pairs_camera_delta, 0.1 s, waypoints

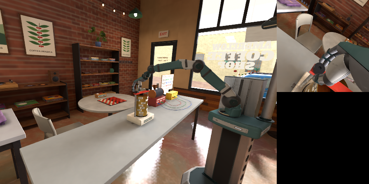R -20 -10 1112, -16 99 6, -81 -16 56, 36, tips 15 21 124, 21 73 126, 4 72 125. Base. Camera 550, 4 -97 -22

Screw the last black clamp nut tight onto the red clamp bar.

position x=-2 y=+1 z=-1 rotation rx=+12.0 ry=-14.9 rz=-9.2 thumb thumb_x=+0 thumb_y=+0 thumb_z=+0 index index_x=+0 index_y=+0 index_z=+0 middle middle_x=+0 middle_y=+0 middle_z=+0 | base forward=+0 left=+0 turn_left=+0.0
